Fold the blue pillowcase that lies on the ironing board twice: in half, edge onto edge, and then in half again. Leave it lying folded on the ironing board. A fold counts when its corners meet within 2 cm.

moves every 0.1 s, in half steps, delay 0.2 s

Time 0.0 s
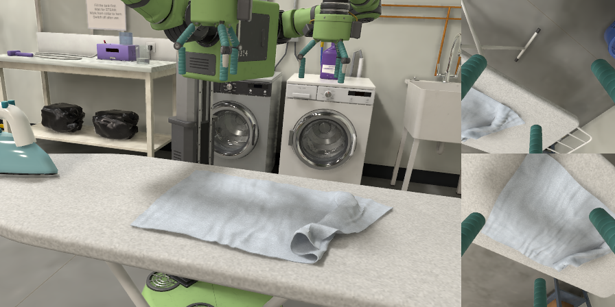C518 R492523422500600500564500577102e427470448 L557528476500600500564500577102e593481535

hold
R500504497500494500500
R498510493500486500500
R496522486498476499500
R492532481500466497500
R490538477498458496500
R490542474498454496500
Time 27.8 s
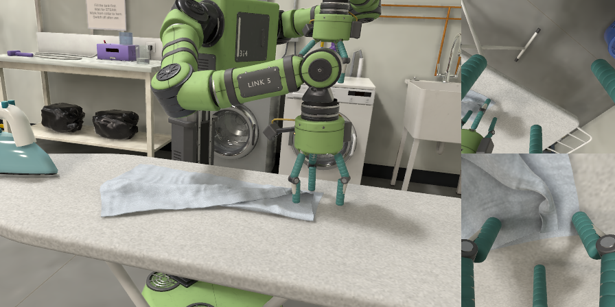C518 R541572407506600498504502600074e475531435 L557528476500600500564500577102e592481535

R438444481500504503500e449452480
R407446472501506506494e425448481
R384458466502508507500e412454488
R374468463502508507494e407462497
R370478460502508510500e407462505
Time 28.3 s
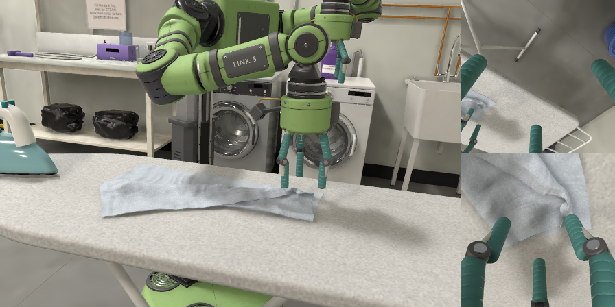C518 R528562403504600498507502600060e464523432 L557528476500600500564500577102e593481535

R368484461502508510495
R368488461502508510500
R368492461501508508495
R368496461501506508500
R366500459501506508496
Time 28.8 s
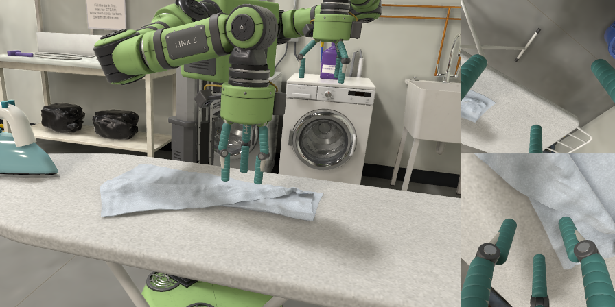C518 R501558395498600499513501599043e445515434 L557528476500600500564500577102e593481535

R367502458501506506500
R370504460501506506500
R387506466
R410506474499504504500
R444506483
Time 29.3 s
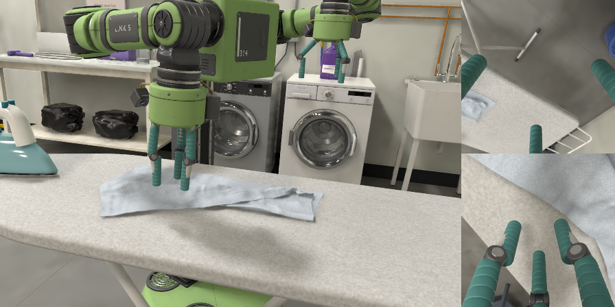C518 R474559386494600500517501599038e431504439 L557528476500600500564500577102e593481535

hold
hold
hold
hold
R489510507
R479524514
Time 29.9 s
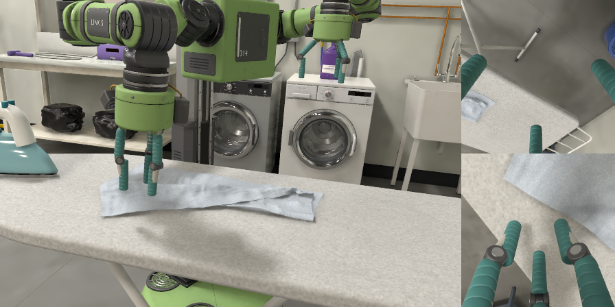C518 R467560384493600500518502598038e428501440 L557528476500600500564500577102e593481535

R464542522500502500500
R460552527
R464550522501504498500
R475542516
R488532508
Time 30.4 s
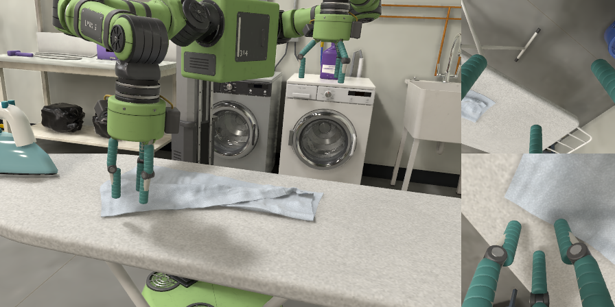C518 R461566388492600499519502598038e424494443 L557528476500600500564500577102e593481535

R495524503
R499520502
R499516502500500500491
R502510504
R501506508502500501484
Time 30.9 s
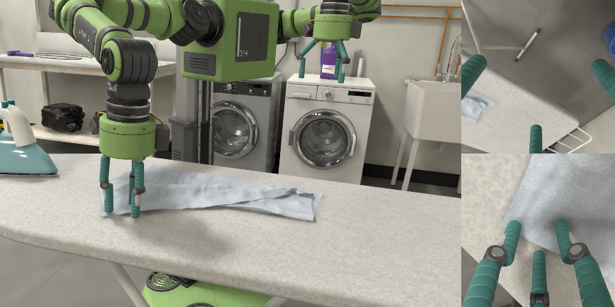C518 R459573389493600500520501598038e424494443 L557528476500600500564500577102e593481535

R501508511
R501508511503500503490
R502510517503500503491
R502510517503500503495
R502510517503500503495
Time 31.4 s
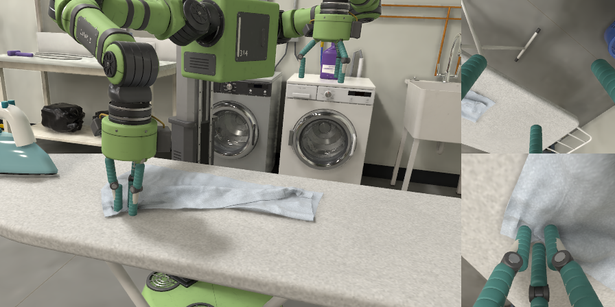C518 R459573391493600501520500598010e424493444 L557528476500600500564500577102e593481535

hold
hold
hold
R499510504503500500490
hold
